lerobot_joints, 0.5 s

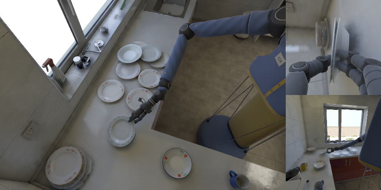R joints 58 38 -93 92 14 -27 -110, 971 -47 111, 84 43 -34, -30 -16 -94, 6, tips 0 -10 176, 15 19 177, -15 19 177. Torso joints 856. Base. Camera 948 441 1253, -7 -51 -86, -99 17 -2
{"j1.pos": 57.6, "j2.pos": 38.1, "j3.pos": -92.8, "j4.pos": 91.5, "j5.pos": 13.7, "j6.pos": -27.1, "j7.pos": -110.2, "grip.pos": 4, "thumb_x.pos": 0.0, "thumb_y.pos": -9.9, "thumb_z.pos": 176.2, "index_x.pos": 15.2, "index_y.pos": 19.1, "index_z.pos": 177.1, "middle_x.pos": -15.2, "middle_y.pos": 19.1, "middle_z.pos": 176.7, "t1.pos": 856.0, "forward.pos": 0.0, "left.pos": 0.0, "turn_left.pos": 0.0}

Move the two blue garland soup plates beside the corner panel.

{"j1.pos": 60.8, "j2.pos": 37.2, "j3.pos": -91.9, "j4.pos": 90.7, "j5.pos": -8.3, "j6.pos": -30.9, "j7.pos": -98.1, "grip.pos": 0, "thumb_x.pos": 0.0, "thumb_y.pos": 14.2, "thumb_z.pos": 162.3, "index_x.pos": 15.2, "index_y.pos": -1.0, "index_z.pos": 170.1, "middle_x.pos": -15.2, "middle_y.pos": 0.0, "middle_z.pos": 169.6, "t1.pos": 856.7, "forward.pos": -0.1, "left.pos": 0.1, "turn_left.pos": 0.0}
